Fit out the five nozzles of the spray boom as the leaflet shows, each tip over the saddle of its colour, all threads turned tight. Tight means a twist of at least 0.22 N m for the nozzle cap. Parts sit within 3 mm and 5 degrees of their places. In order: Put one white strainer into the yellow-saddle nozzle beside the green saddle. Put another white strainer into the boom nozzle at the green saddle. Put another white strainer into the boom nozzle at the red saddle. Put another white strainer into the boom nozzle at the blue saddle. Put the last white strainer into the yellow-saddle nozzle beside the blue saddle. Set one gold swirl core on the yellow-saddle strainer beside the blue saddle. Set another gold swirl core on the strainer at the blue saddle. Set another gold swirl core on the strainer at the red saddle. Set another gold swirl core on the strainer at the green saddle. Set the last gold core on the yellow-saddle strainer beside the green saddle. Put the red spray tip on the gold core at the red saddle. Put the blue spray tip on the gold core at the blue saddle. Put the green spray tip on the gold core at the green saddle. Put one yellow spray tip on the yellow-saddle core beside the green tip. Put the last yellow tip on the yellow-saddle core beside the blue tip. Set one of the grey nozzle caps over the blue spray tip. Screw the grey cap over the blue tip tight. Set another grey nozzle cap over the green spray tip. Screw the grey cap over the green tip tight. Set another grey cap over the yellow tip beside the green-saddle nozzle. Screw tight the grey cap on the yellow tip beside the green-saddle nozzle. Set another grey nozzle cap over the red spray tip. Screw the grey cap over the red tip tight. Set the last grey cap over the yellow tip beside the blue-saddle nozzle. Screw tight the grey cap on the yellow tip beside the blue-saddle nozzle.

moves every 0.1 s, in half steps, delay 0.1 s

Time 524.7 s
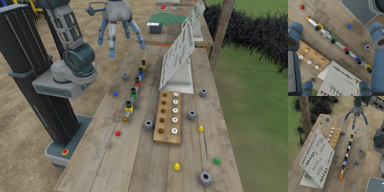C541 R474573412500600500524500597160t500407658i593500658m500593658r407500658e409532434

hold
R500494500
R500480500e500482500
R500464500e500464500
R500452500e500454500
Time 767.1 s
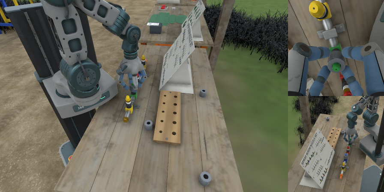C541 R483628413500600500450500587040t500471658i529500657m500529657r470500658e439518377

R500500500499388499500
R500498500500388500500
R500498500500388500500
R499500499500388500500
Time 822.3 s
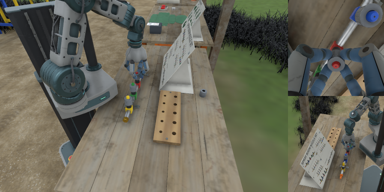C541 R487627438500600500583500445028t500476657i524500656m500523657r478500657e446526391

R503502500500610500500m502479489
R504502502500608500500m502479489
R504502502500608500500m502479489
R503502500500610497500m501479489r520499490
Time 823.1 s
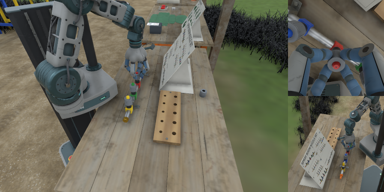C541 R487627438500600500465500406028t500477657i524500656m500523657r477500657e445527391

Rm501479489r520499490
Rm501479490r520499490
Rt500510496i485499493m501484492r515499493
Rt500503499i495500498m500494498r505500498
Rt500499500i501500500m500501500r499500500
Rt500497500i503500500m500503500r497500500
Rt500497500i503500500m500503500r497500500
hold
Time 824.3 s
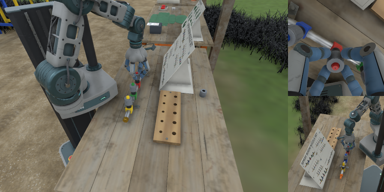C541 R487627438500600500466500406036t500473657i527500656m500527657r473500657e445527391

R500500500500416500500
R500500500500394500500
R500500500500388500500
R500500500500388500500
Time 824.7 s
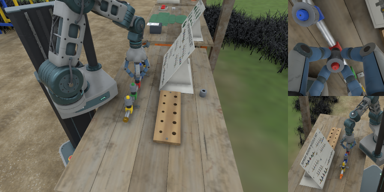C541 R487627438500600500532500405036t500473657i527500656m500527657r473500656e446526391

R500500500500388500500m500501500r499500501
R500500500500388500500t500499500i501500501m500502500
R500500500500388500500i502500501r498500501
R500500500500388500500t500499500
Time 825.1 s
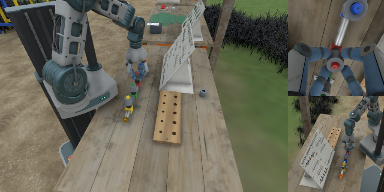C541 R487627438500600500586500448037t500472657i527500657m500528658r472500657e447525391

R500500500499388501500t500499500
R500500500499388501500i501500500
R500498500500388500500
R500500500500388500500i501500500
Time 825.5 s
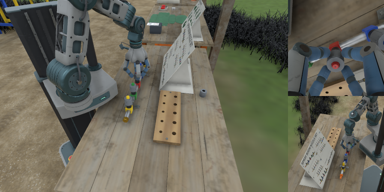C541 R487627438500600500594500535039t500471657i529500657m500529658r471500657e448524391

R500500500500388500500
R500500500500390500500
R499500499500390500500
R499500499500388500500
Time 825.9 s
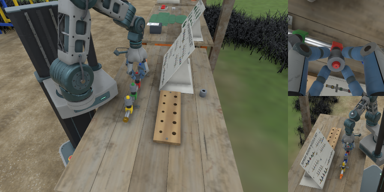C541 R487627438500600500540500591039t500471657i529500657m500529658r471500657e449523390

R500500500499388501500
R500500500500388500500
R500500500500388500500
R500500500500388500500
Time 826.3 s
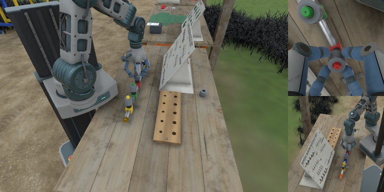C541 R487627438500600500462500593039t500471657i529500657m500529658r471500657e449522391

R500500500499388499500
R500500500500388500500
R500498500500390500500
R500500500500390500500
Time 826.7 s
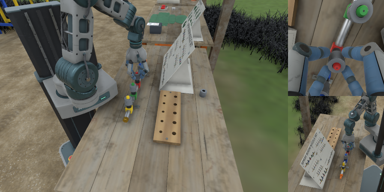C541 R487627438500600500407500538039t500471657i529500657m500529658r471500657e450522391

R500500500500388500500
R500500500500388500500
R500500500500396500500
R500500500501432499500
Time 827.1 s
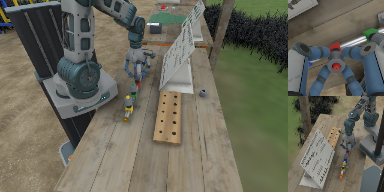C541 R487627438500600500408500461039t500471657i529500657m500529658r471500657e450521391

hold
R499500499500496500500
hold
hold
Rt500504500i495500500m500495500r505500500
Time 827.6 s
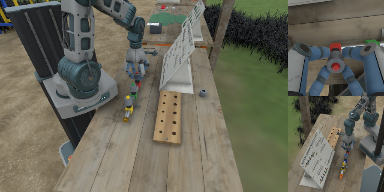C541 R487627438500600500413500451039t500471657i529500657m500529658r471500657e450521391

hold
Rt500504500m500495500r505500500
Rt500504500i495500500m500495500r500500499
Rt500504500i495500500m500500499r500500499
Rt500499500m500500499
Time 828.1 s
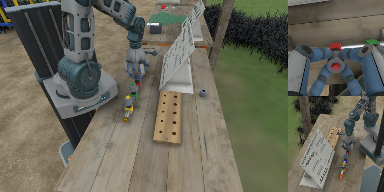C541 R487627438500600500413500451030t500476658i523500658m500526658r473500657e450521391

Rt500504498i494500497m500490496r509500497
Rt500508496i488500494m500483493r516500494
R501500501500524500500t500510496i486500493m500482493r517500494
R501498501500566500500m500484493e494506500
R501498501500598500500
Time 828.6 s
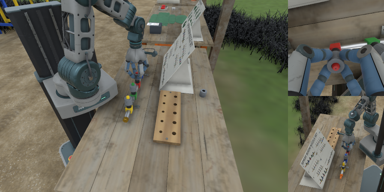C541 R487627438500600500405500469028t500477657i522500657m500524657r476500657e450522391

R500500500501610499500t500510496i484500492m500481492r517500492
R501500501500612500500t500511494i482500490m500479490r520500490
R501498501500612500500t500512494i480500489m500478489r521500489
R501498501499612499500
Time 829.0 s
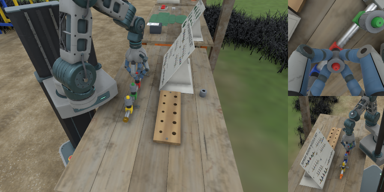C541 R487628438500600500411500546027t500477656i522500657m500524657r476500657e449522391

R501498501499612499500
R503498500500612500500
R504498502501612499500
R504498502500612500500
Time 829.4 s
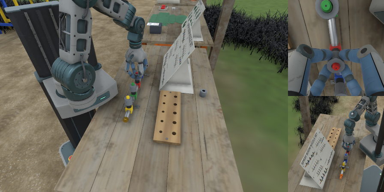C541 R487628438500600500471500596027t500477656i522500657m500524657r476500657e449523391

R504498502500612500500
R504498502500612500500e494508500
R504498499499612499500
R504498499499612499500
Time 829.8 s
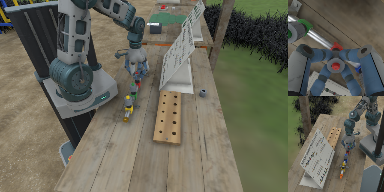C541 R487628438500600500548500588027t500477656i522500657m500523657r476500657e448524391

R504498499500612500500
R504498499501612499500
R504498499500612500500
R504498499500612500500
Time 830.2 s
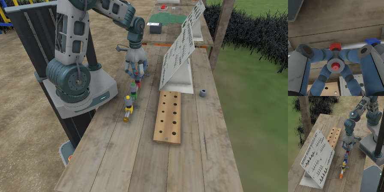C541 R487628438500600500596500527027t500477656i522500657m500523657r476500657e448524391

R503498497500612500500
R503498497500612500500
R503498497500612500500
R503498497500612500500e490508498
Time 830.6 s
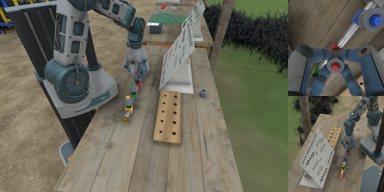C541 R487628438499600500587500451027t500477656i522500657m500523657r476500657e448525391

R503498497500612500500
R500498497499614499500
R500498497499612499500
R500498497501612499500
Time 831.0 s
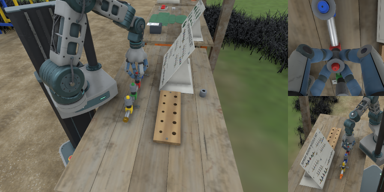C541 R487628438500600500525500403027t500477656i522500657m500523657r476500657e446526391

R500498497501612499500
R501498499500588500500
R501498499500546500500
hold
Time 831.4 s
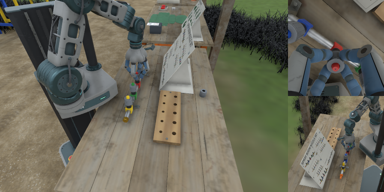C541 R487628438500600500468500405027t500477656i522500657m500523657r476500657e446527391

R500498500
hold
Rt500509496i485500493m500484493r516500493
Rt500503499i495500498m500494498r505500498
Rt500499500i501500500m500501500r499500500
Rt500497500i503500500m500503500r497500500
Rt500496500i504500500m500504500r496500500
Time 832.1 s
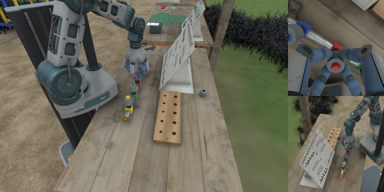C541 R487628438500600500466500406031t500475657i524500657m500526658r473500658e445527391

hold
Ri503500500r499500500
Rt500499500i503500500m500502500
R499500499500492500500t500499500
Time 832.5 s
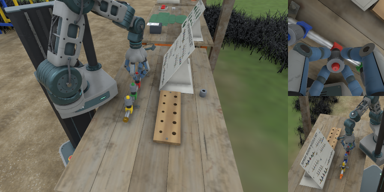C541 R487628438500600500466500406037t500472657i528500657m500528658r471500657e445526391

R500500500500456500500r499500500
R500500500500416500500t500499500
R500500500500394500500
R500500500500390500500
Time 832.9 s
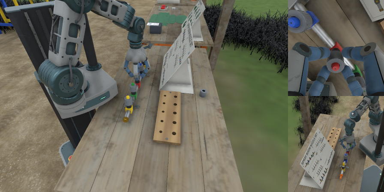C541 R487628438500600500515500401039t500471657i529500657m500529658r470500658e446526391

R500500500500388500500
R500500500500388500500
R499500499499388501500
R500500500500388500500
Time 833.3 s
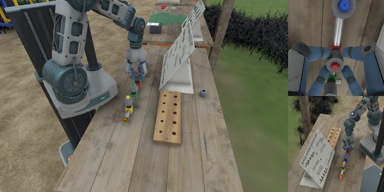C541 R487628438500600500581500442040t500471657i529500657m500530658r470500658e447525391

R500500500500388500500e500502500
R500500500500390500500
R500498500500390500500
R500500500500388500500
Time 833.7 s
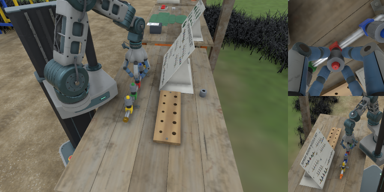C541 R487628438500600500599500517040t500471657i529500657m500530658r470500658e448524391

R500500500500388500500
R500500500500388500500
R500500500500388500500
R500500500500388500500
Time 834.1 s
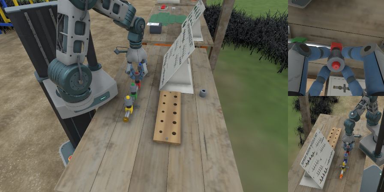C541 R487628438500600500556500583040t500471657i529500657m500530658r470500658e449524391

R499500499499390499500
R500500500499390499500
R500500500500388500500
R500500500500388500500
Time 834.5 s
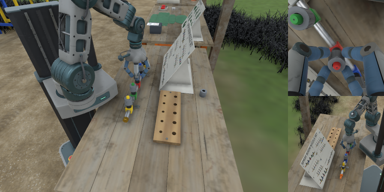C541 R487628438500600500480500598040t500471657i529500657m500530658r470500658e449523391

R500498500500388500500
R500498500500388500500
R500500500500390500500
R500500500500390500500
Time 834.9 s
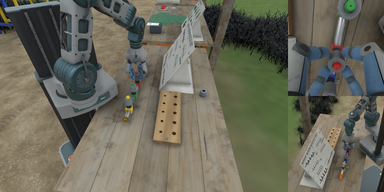C541 R487628438500600500416500554040t500471657i529500657m500530658r470500658e450522391

R500500500499388499500
R500500500499388499500
R500500500500388500500
R500500500500396500500
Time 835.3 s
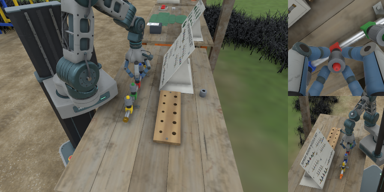C541 R487628438500600500403500478040t500471657i529500657m500530658r470500658e450522391

R499500499500434500500
R499500499500474500500
hold
hold
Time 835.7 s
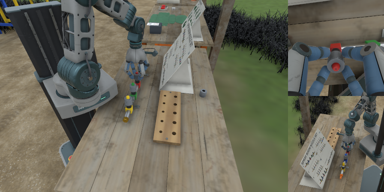C541 R487628438500600500414500450040t500471657i529500657m500530658r470500658e450521391

Rt500504501i496500500m500494500r505500500
hold
Rt500504500i496500500m500494500r505500500
Rt500506500i496500501m500499500r501500500
Ri496500500m500499499
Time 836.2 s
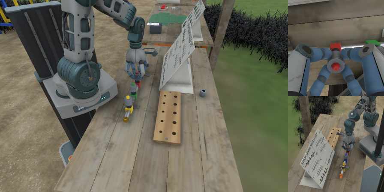C541 R487628438500600500413500450032t500475658i525500657m500525658r474500658e450521391

Rt500500499i495500500
Rt500504498i495500498m500492497r507500498
Rt500509495i488500494m500483493r515500493
Rt500512495i485500492m500482492r518500492
hold
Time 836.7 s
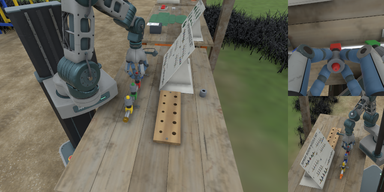C541 R487628438500600500413500450028t500477657i522500657m500524658r475500657e450521391

R500498500500508500500
R500498500500544500500i485500493m500482492
R500500500500584500500r517500492
R500500500500606500500t500512495i484500492m500480491r518500492e493506498
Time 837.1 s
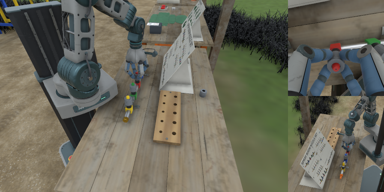C541 R487628438500600500405500469028t500477657i522500657m500524658r475500657e450522391

R500498500500612500500t500513494i481500490m500478490r520500490
R501498501500612500500t500514494i480500490m500477489r522500490
R501500501500612500500
R501498501500612497500
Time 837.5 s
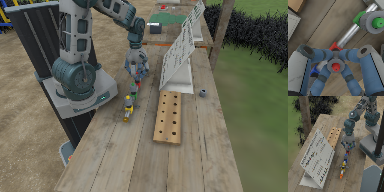C541 R487628437499600500411500545027t500478657i522500657m500524658r476500657e450523391

R501498501500612497500
R503500503500612500500
R504500502500612500500
R504498502500612500500
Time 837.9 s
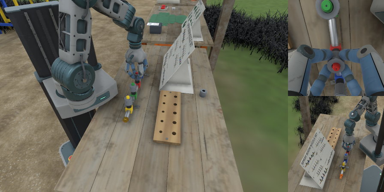C541 R487628438500600500470500595027t500478657i522500657m500524658r476500657e449523391

R504500502500612500500
R504500502501612499500
R504500502501612499500e493508498
R506500500500612500500
